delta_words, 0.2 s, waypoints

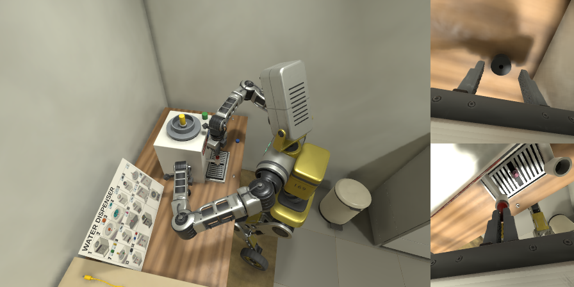R 0 846 662, 0 100 0, 54 0 84, 6. L -170 1020 546, 0 100 0, 19 0 98, 60. Base. Camera 1066, -1 76 65, 100 1 0

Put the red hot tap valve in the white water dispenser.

R down 6 close 5 L right 0 B500500500
